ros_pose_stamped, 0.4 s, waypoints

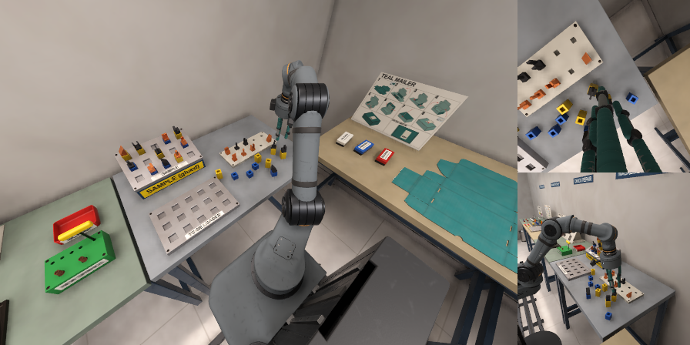R 474 -418 125, 14 -5 -99, 14 -99 7, 37. Base. Camera -1 119 653, 51 -42 -75, -64 -77 0
pose: {position: {x: 0.4744, y: -0.4177, z: 0.1246}, orientation: {x: 0.994, y: 0.074, z: 0.067, w: 0.032}}
gripper: {position: 0.0372}
base: {forward: 0.0000, left: 0.0000, turn_left: 0.000}

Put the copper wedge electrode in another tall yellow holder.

pose: {position: {x: 0.5561, y: -0.4296, z: 0.1196}, orientation: {x: 0.972, y: 0.220, z: 0.075, w: 0.027}}
